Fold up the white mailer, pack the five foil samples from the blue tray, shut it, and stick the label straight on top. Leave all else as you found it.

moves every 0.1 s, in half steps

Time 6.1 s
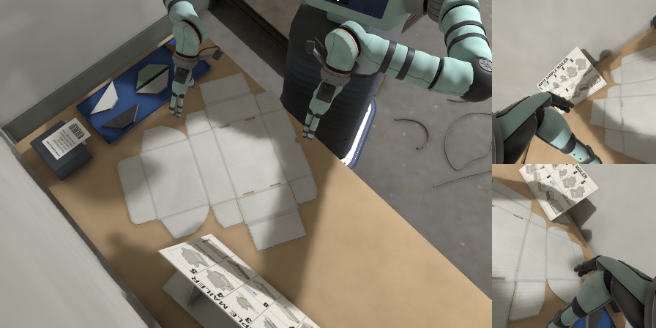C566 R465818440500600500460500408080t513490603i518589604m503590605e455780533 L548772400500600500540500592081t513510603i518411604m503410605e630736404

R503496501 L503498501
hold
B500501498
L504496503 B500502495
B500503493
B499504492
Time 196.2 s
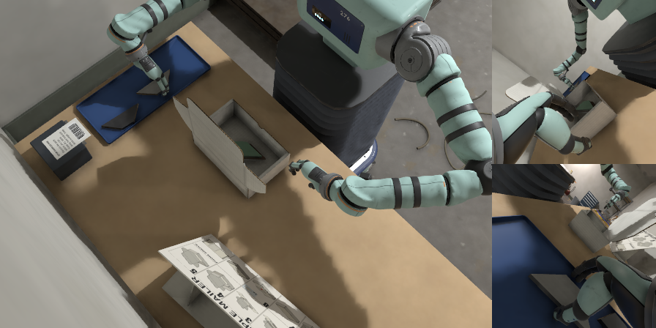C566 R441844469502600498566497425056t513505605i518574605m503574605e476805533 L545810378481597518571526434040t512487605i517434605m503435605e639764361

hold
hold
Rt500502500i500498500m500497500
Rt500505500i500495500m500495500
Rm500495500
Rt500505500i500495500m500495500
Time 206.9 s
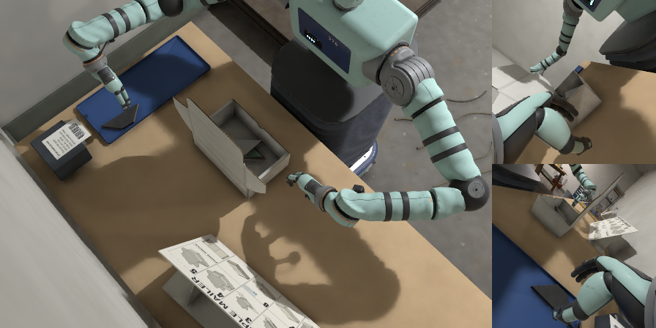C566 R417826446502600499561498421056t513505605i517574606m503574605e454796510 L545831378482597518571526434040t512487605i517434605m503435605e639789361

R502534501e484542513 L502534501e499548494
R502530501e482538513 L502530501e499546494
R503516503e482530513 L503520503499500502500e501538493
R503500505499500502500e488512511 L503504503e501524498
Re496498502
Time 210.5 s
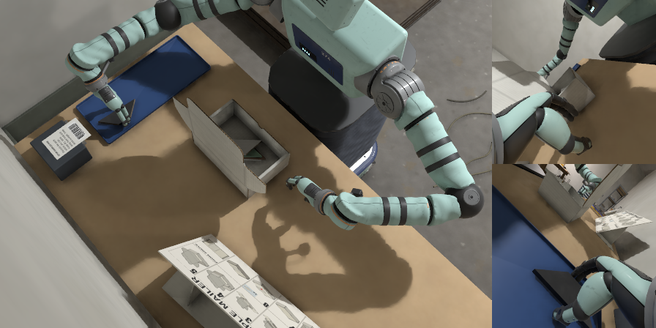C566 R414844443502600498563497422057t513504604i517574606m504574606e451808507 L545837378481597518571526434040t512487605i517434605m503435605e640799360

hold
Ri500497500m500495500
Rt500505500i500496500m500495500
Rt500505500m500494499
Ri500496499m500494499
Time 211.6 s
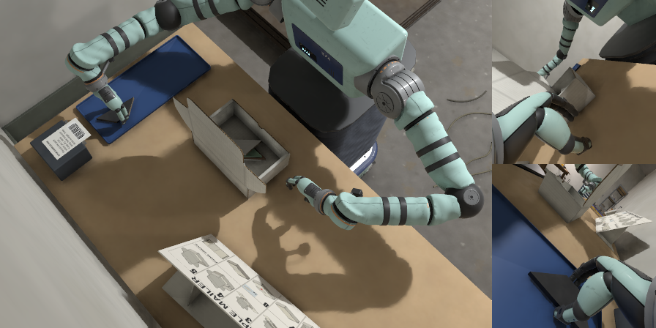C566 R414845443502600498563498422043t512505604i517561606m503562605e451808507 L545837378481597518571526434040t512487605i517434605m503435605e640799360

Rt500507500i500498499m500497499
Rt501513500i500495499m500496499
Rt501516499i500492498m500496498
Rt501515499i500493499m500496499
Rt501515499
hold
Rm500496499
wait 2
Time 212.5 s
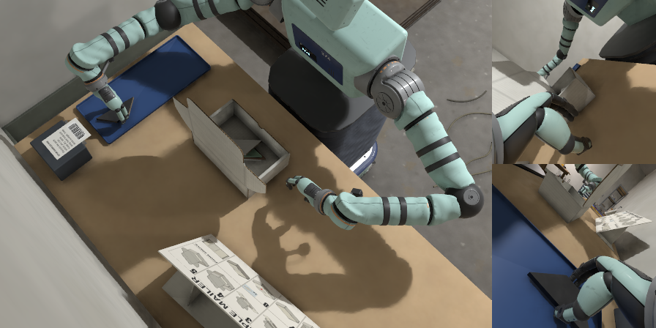C566 R414845443502600498563498422041t512507604i518560605m503560605e451808507 L545837378481597518571526434040t512487605i517434605m503435605e640799360

R509474508
R519448518
R545442544
R567454564
R551474549
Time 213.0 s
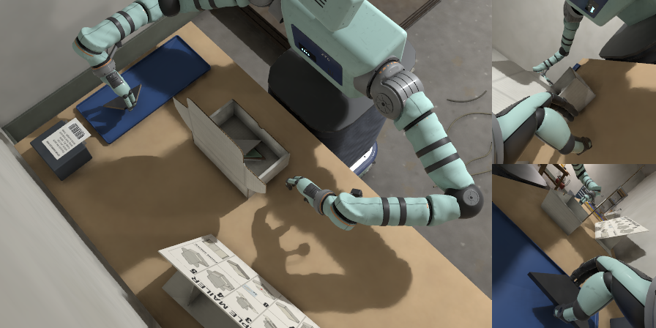C566 R422835451501600498562498422040t513507604i518560605m503560605e451807523 L545837378481597518571526434040t512487605i517434605m503435605e640799360

hold
R504498501
R501498498
R502496501 L502496501
R502486504 L503488503499500502500
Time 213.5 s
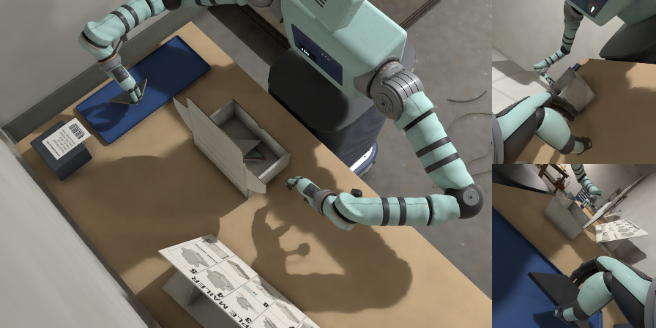C566 R425834453502600498563497422040t513507604i518560605m503560605e452807525 L545837378481597518571526434040t512487605i517434605m503435605e640799360

R502474504e501472498 L503476503e499492504
R503462503e505452497 L503464503e498484509
R503452503499500502500e509444495 L503454503e497474510
R504448501e509444492 L503450503e497468507
R502444501e508442491 L502446501499500502500e496462505
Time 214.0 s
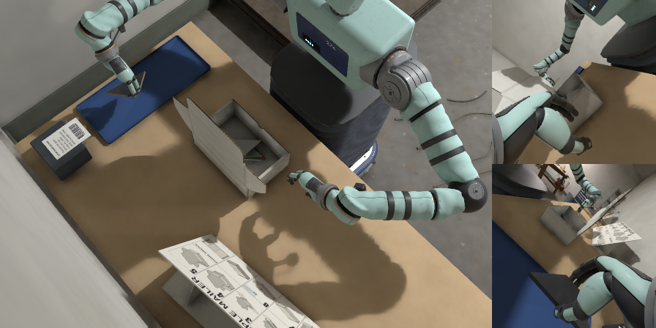C566 R425825454501600497563497422040t513507604i518560605m503560605e453794526 L545828378481597517571526434040t512487605i517434605m503435605e640792361

R502452501e508448491 L502452501e498466506
R502458501e508454491 L500458500e497468507
R502462501e509458489 L500462500e495470506
R502460501e509458489 L503460503e495468506
R502460501e509458489 L503460503e497468507
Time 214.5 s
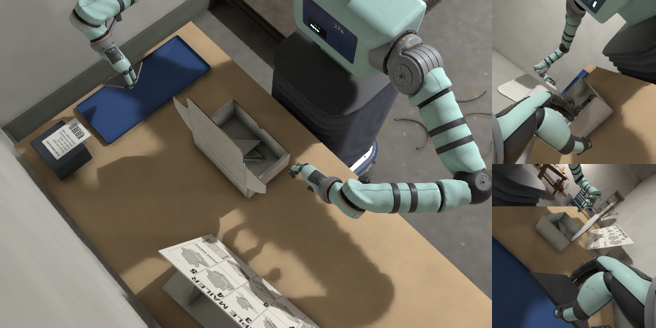C566 R425811454502600497563497422040t513507604i518560605m503560605e455781524 L545815378480597517570526434040t512487605i517434605m503435605e640782363

R502460501e509456489 L502460501e495468506
R502458501e509456489 L502458501e495466506
R502458501e507456488 L502458501e495466506
R502460501e507456488 L502460501e495466506
R502460501e507456488 L500460500e493466505
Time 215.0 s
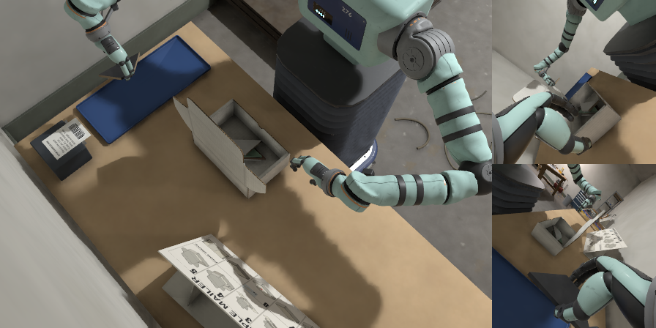C566 R425801454502600497563497422040t513507604i518560605m503560605e458769522 L545804378480597517570526434040t512487605i517434605m503435605e640772365

R502460501e508458486 L500460500501498498500e493466505
R502460501e508456486 L502460501e495464506
R502462501e508454486 L502460501e495464506
R502468501e510458485 L502466501e495466506
R502478501e508470486 L502478501e496478505
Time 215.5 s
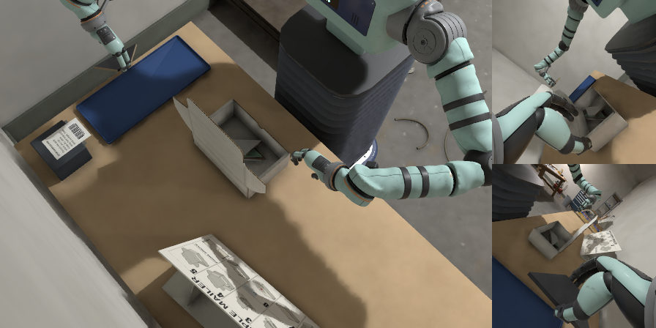C566 R424791454502600497563497422040t513507604i518560605m503560605e460757519 L545794378481597517571526434040t512487605i517434605m503435605e639762367

hold
hold
hold
R502494501500500500500
hold
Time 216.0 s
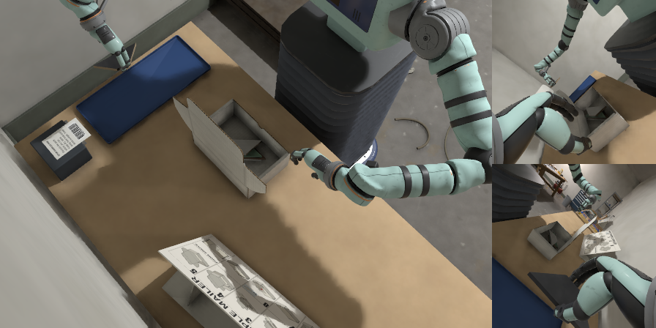C566 R424790453502600497563497422040t513507604i518560605m503560605e461755519 L545793378481597517571526435040t512487605i517434605m503435605e639761367

R506496502500502500500
R536516506500518500500
R578540509502538501500
R602554513500548500500
R610556514498548499500i499492498m501496499
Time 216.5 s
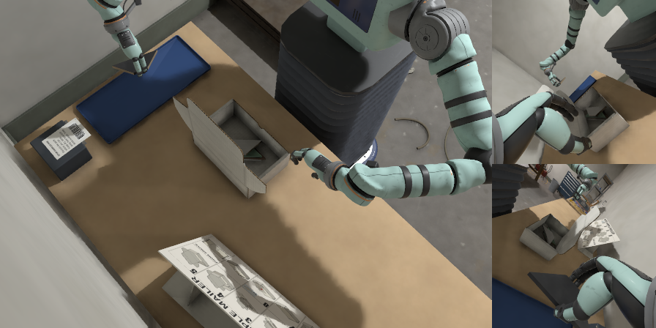C566 R438799455500600498542499409040t513507604i518560605m503560605e465764536 L545793378481597517571526435040t512487605i517434605m503435605e639761367

R610558514498548499500e544548582
R608558510498550499500e547548566
R606552496498544499500e543548539
R607544478498536499500e538552507
R599530451498524499500e528556466
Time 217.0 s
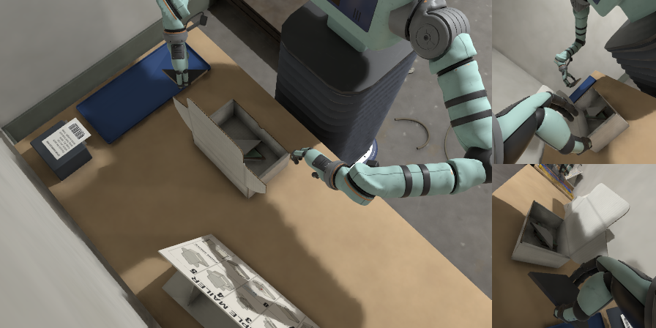C566 R467814454500600498501498400040t513507604i517560605m504560605e477778550 L545793378481597517571526435040t512487605i517434605m503435605e639761367

R586516425498510499500e515554427
R580510410e510548408
R577506408e513540400
R577504408e521534397
R578504409e529530397
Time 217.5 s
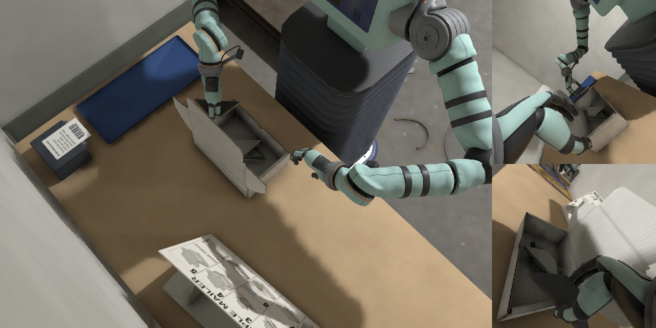C566 R489818430500600498496498400040t513507604i517560605m504560605e481790526 L545793378481597517571526435040t512487605i517434605m503435605e639761367

R576512412
R570522416
R547544445
R519566479
R503560500
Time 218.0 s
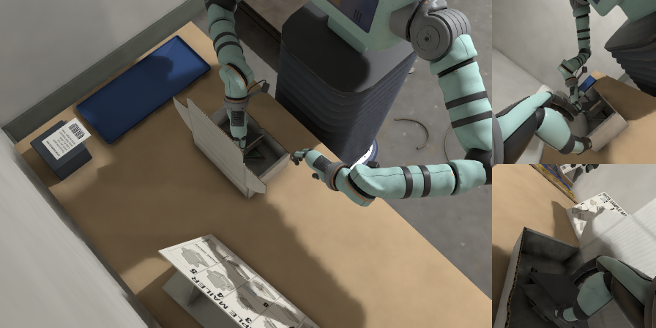C566 R504826412500600498497498400040t513507604i517560605m504560605e490796508 L545793378481597517571526435040t512487605i517434605m503435605e639761367

R498538506
R498518506
hold
hold
hold
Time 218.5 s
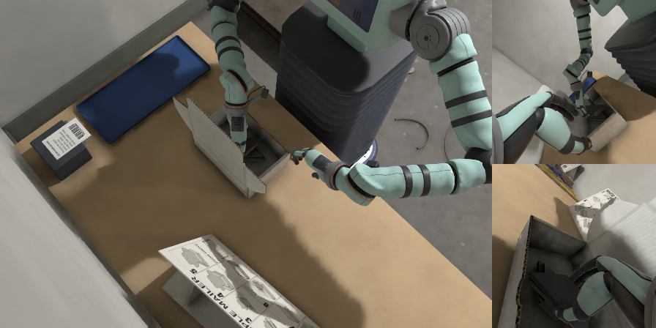C566 R504834412500600498497498400040t513507604i517560605m504560605e492797509 L545793378481597517571526435040t512487605i517434605m503435605e639761367

L500496503
hold
R499498504
R497498503
R497496503
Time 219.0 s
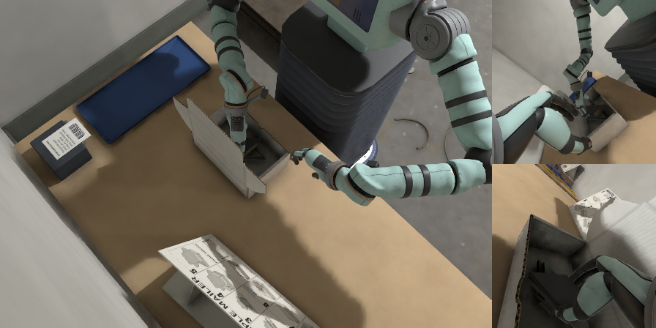C566 R504834412500600498497498400040t513507604i517560605m504560605e492797509 L545793378481597517571526435040t512487605i517434605m503435605e639761367

hold
hold
Rt501512499i500494499
Rt500505500i500497500m500499500
Rt500499500i500501500m500501500
Ri500501500m500501500
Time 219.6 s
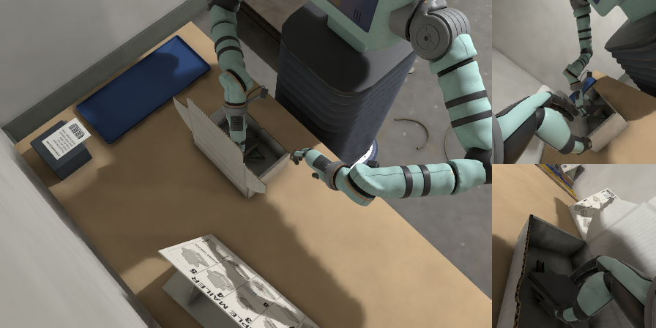C566 R503834412500600498497498400042t513507604i517561606m504561605e492797509 L545793378481597517571526435040t512487605i517434605m503435605e639761367

Rt500498500i500502500m500502500
Rt500498500i500502500m500502500
Rt500496500i500505500m500505500
Rt500496500i500510500m500510500
Rt500499500m500509500
